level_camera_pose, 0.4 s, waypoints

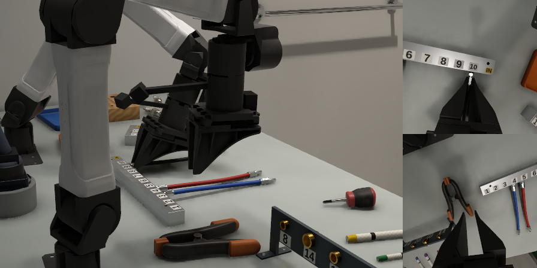R -3 358 984, -2 100 -1, -30 0 95, 21. L -121 456 1262, -35 93 -12, -47 -7 88, 10. Camera 1278, 1 30 95, 100 -2 0
R499590496498600499470500595021 L470614565465593488453493588010

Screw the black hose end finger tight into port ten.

L469614567491576435460556572000
